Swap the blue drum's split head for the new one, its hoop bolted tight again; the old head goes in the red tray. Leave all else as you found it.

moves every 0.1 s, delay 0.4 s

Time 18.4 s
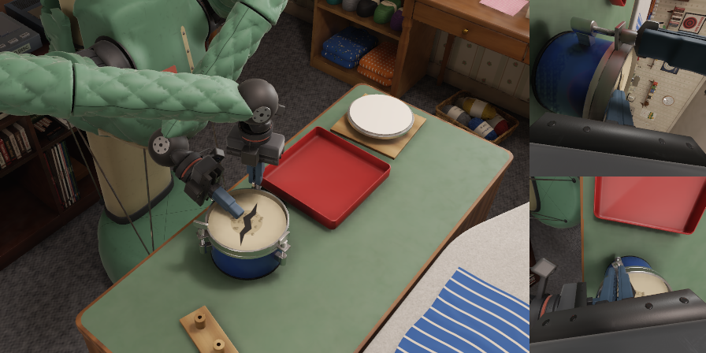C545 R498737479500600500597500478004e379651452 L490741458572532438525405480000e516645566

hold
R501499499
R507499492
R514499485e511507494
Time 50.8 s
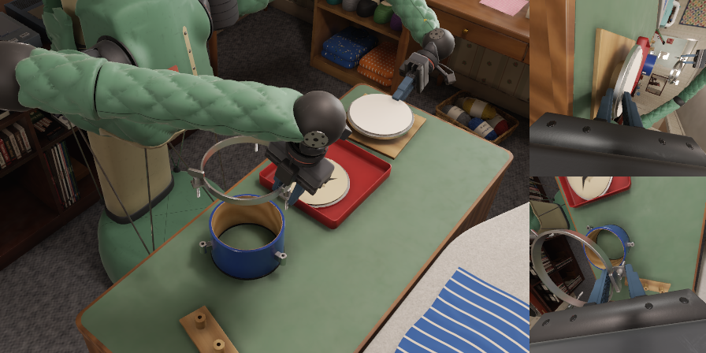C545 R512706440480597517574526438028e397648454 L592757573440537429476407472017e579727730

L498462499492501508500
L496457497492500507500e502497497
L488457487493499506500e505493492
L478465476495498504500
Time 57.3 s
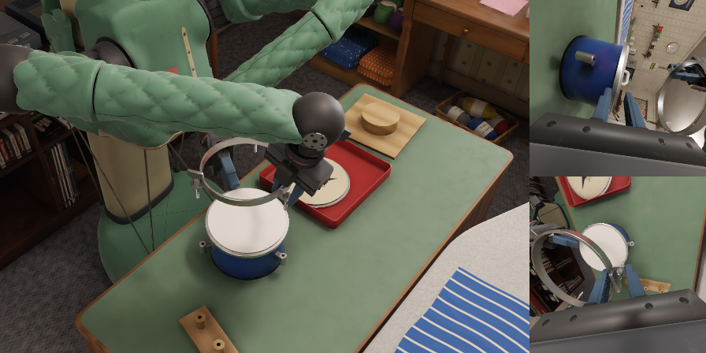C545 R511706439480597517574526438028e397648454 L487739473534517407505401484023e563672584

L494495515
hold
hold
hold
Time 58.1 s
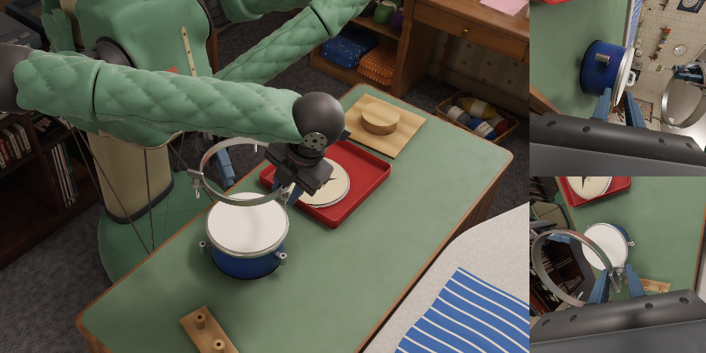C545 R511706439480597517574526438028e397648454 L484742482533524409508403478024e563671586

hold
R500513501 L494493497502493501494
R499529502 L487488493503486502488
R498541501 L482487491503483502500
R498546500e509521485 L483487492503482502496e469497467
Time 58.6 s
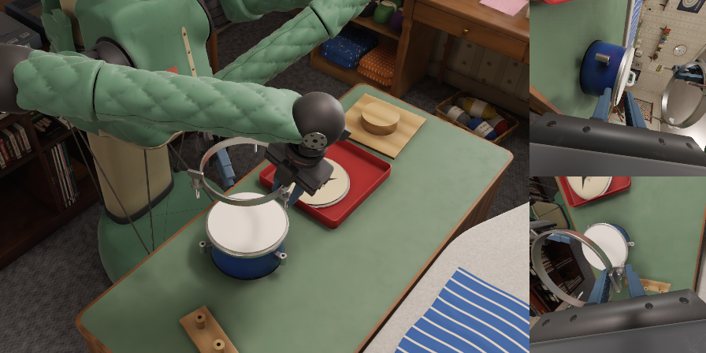C545 R511706439480597517574526438028e397648454 L484742482533524409508403478024e563671586

R500544502 L484486493504482503500e469498469
R500537503 L484486494504482503494e469499471
R500530503501500501500 L484486495503483502500e464492475
R499524502 L485488495502485502500e462484481
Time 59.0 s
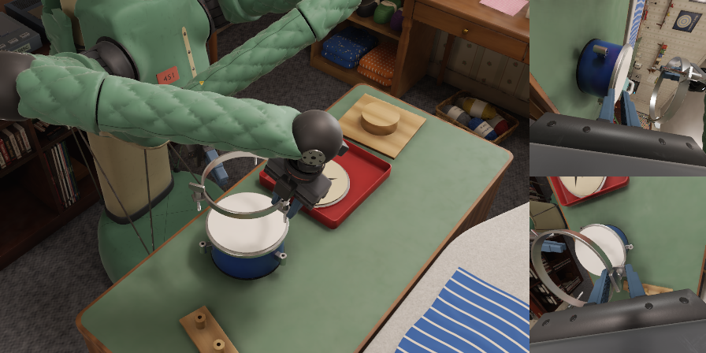C545 R511718439480597517574526438028e397651452 L479738479547528416514404476012e554669576

R499512501 L490492498501491501500e476489489
Le493499495
R501498503 L501498502
L501498501500500500500
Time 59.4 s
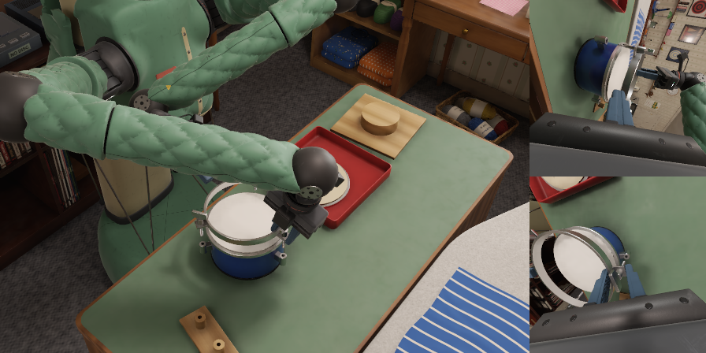C545 R511736439480596517574526438028e399658447 L473733476566535434525406476000e539665565

hold
L499499501
hold
hold
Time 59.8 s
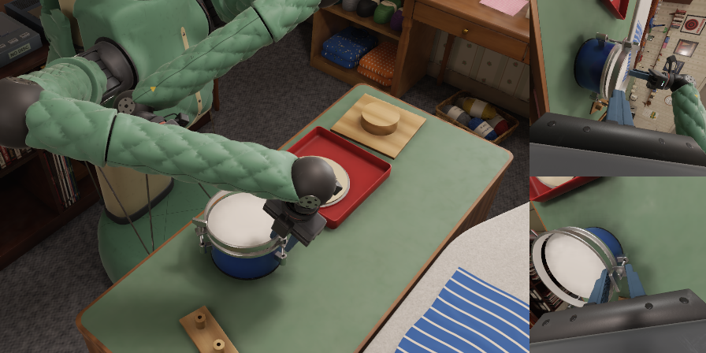C545 R511740439480597517574526438028e399659446 L470732475571536439527407477000e532661563

hold
hold
hold
R499497501
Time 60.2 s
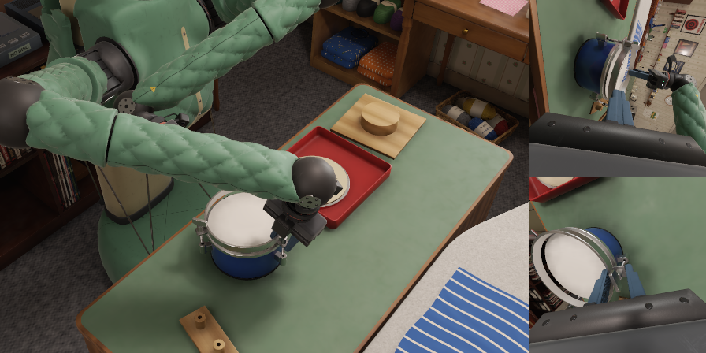C545 R511740439480596517574526438028e399659446 L470732475571536440527407477000e532661562

R498497501
hold
hold
hold
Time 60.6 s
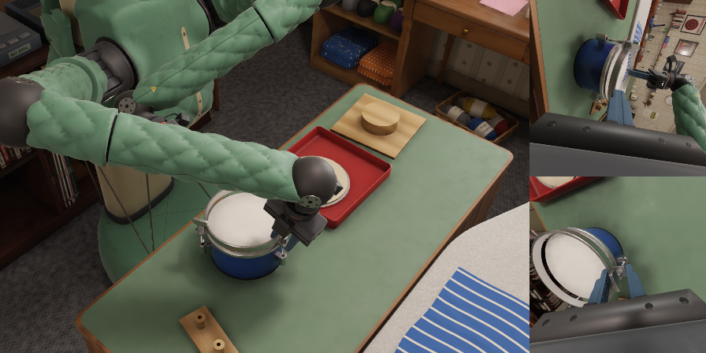C545 R511740439480596517574526438028e399659446 L470732475571536440527407477000e532661563

R500498502
R501499502
R501500502
R500500502
R499500502
R499499501
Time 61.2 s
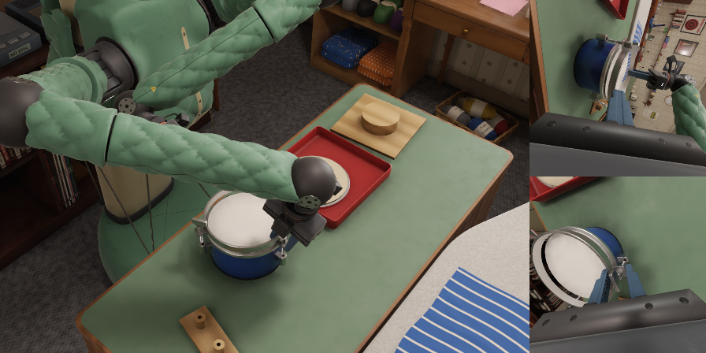C545 R511740439480596517574526438028e399659446 L470732475571536440527407477000e532661563

R500499501
R500499502
R500499503
hold
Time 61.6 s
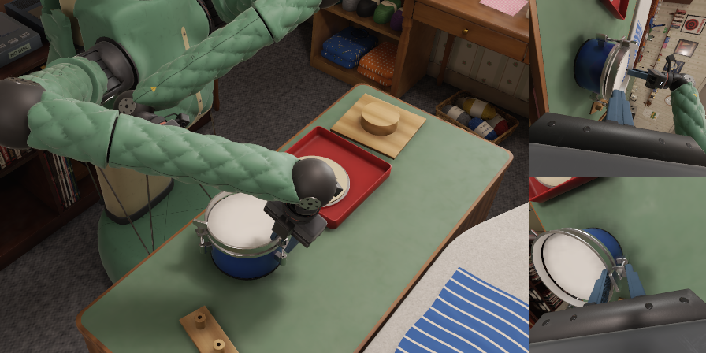C545 R511741439480596517574526438028e400659446 L470732475571536440527407477000e532661562

R499499502
R499500502
hold
hold
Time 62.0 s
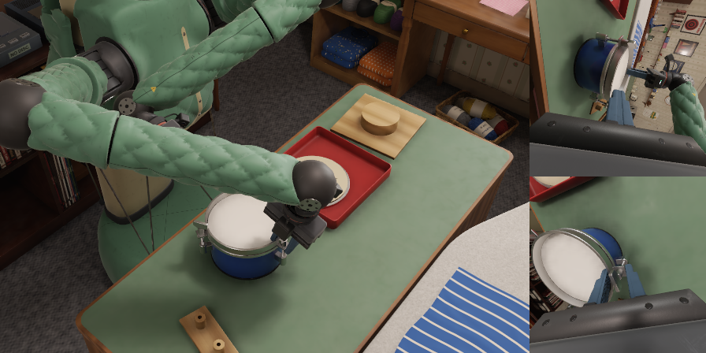C545 R511742440480596517574526438028e400659446 L470732475571536440527407477000e532661563

hold
hold
hold
R499499502500500500513
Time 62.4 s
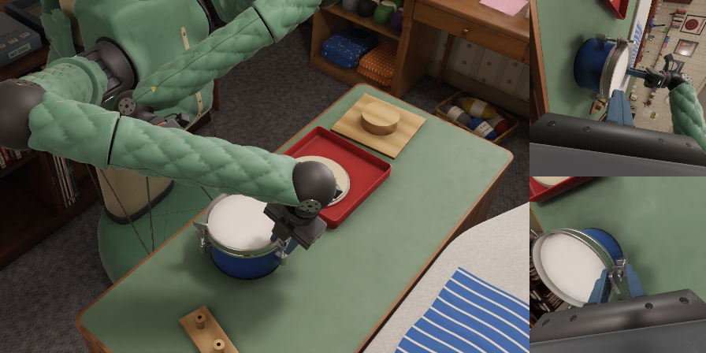C545 R511743440480596518574527438028e400660446 L470732475571536440527407477000e532661563

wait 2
R500498501
R500492501500500500500 L505499497
R500480501 L515499489
R500471502 L526499481
R500469503 L533499475e514509505
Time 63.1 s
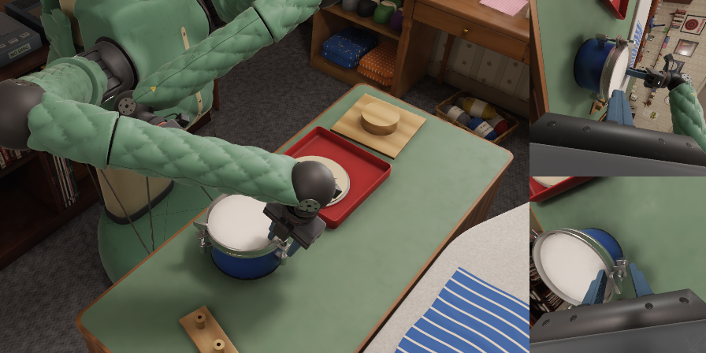C545 R511743440480596517574526438041e400660446 L470732475571536439527407477000e532661562

R501475504499492499500 L535501473500499500500e513510503
R502486505497479496500 L530505476e512513500
R503494506496469493497 L522512483e509515497
R504498508496464491500 L510518493e505516493
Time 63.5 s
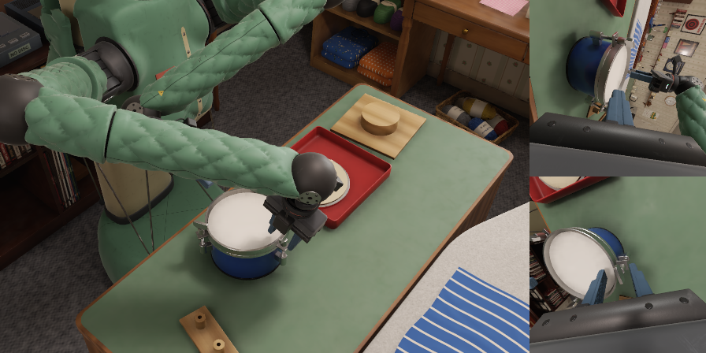C545 R511738440481596518574526438041e399657447 L474732471571536440527407477000e536662564

R505498509497461490500 L502518499e502515491
R506498510499462490500 L499512501e501511493
R506501510500466490500 L500510502
R505505509501472492500 L500511502
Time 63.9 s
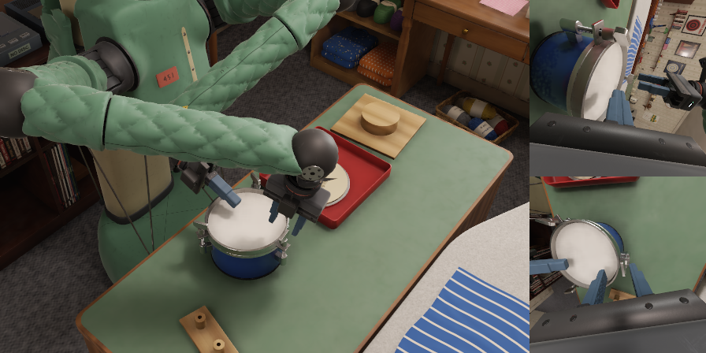C545 R512730441482598511586521454041e397656448 L489734459572536441528407477000e540666565

R503510506501482495500 L500513502
R502516503501492498500
R501514501500498500497
R501506501500500500497
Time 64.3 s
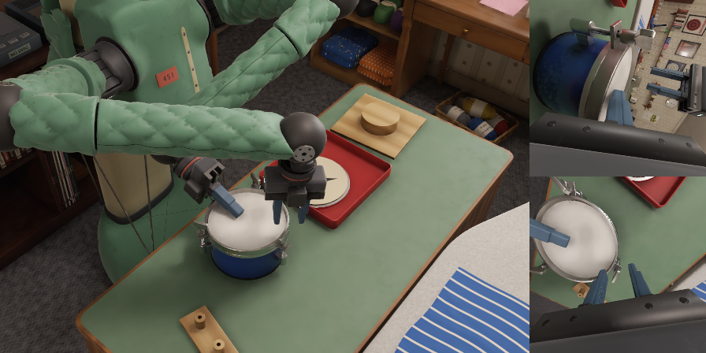C545 R515730445496600500599504515038e392661445 L490741458572535440527406478000e540669563

R500499501500501500497 L500511502503500503500
hold
hold
hold
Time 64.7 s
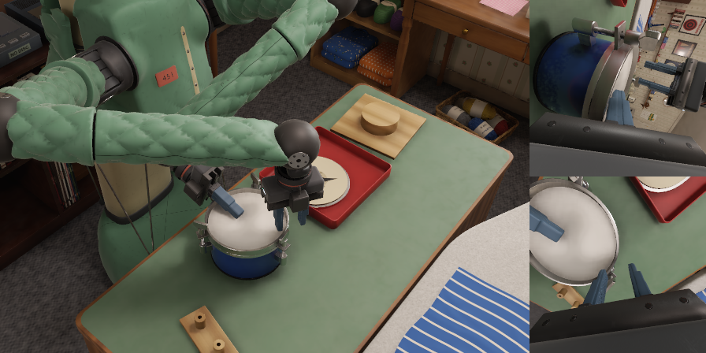C545 R516736446500600500595500532038e391665442 L490741458572533439525405479000e540669562

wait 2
R510498497
R519498492e522504498
R518499485e519507497
R509499479
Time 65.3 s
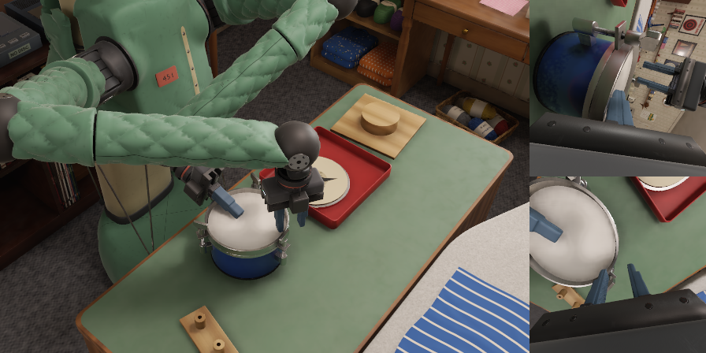C545 R516736446500600500595500531035e391665443 L490741458572533439525405480000e540670562

R496499479
R486499484
R481498496
R480498509499499500500
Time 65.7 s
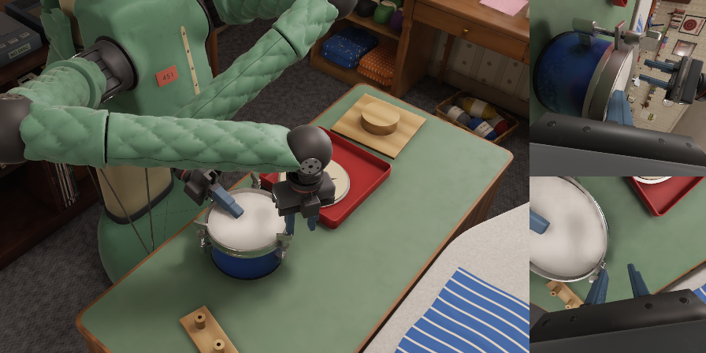C545 R521736444500600500595500531035e396666442 L490741458572533439526405480000e540670562

R486498520
R495499526
R507499523e512500500
R516499514
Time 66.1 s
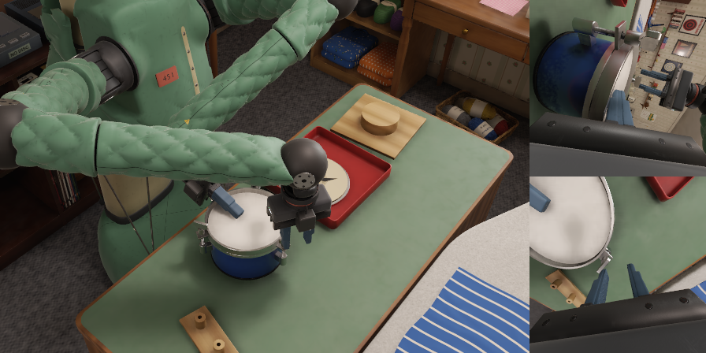C545 R517736436500600501595500531034e392667441 L490741458572533439525405480000e540670562

R520499500
R519499488
R510499480
R500498477
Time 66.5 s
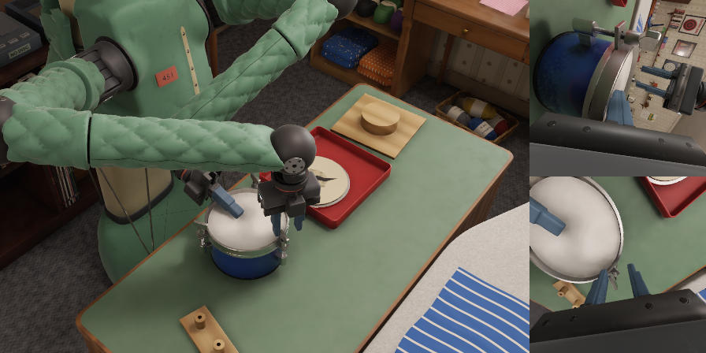C545 R515736445500600500595500532035e390666442 L490741458572533439525405480000e540670562

R489498483
R482499493
R480499505500500500503e484507496
R483498517500500500500e487505497
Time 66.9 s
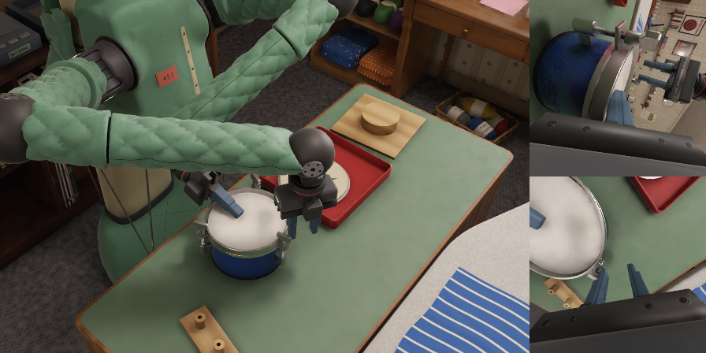C545 R522736441499600500595500531035e397666442 L490741458572533439526405480000e540670562

R493499524
R504499525
R514499516
R520499505
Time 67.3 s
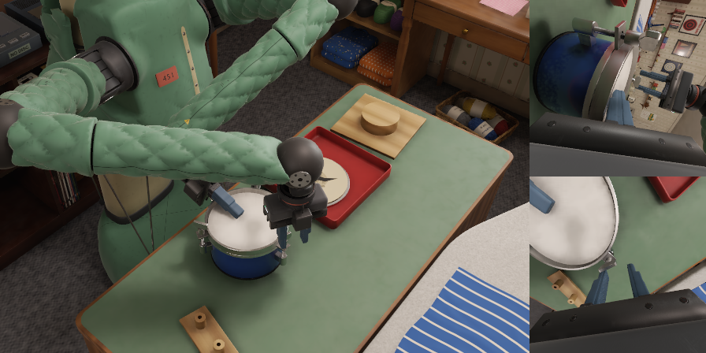C545 R517737436500600500595500531034e390668441 L490741458572533439526405480000e540670562

R519499491
R514499481
R502498477
R492499479e494511494
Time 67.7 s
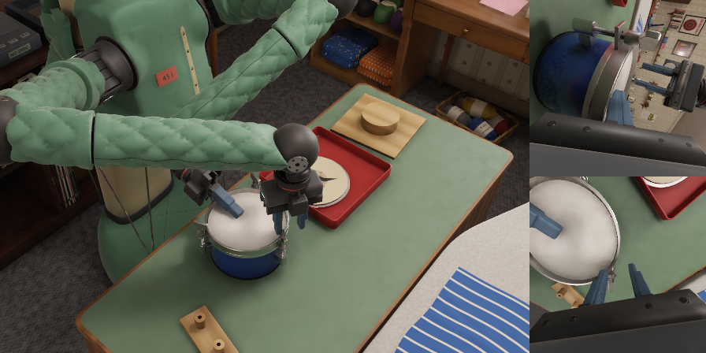C545 R516737445500600500595500531038e391666442 L490741458572533439526405480000e540670562

R483499490e486510494
R479499502e483507496
R482498515
R490498523
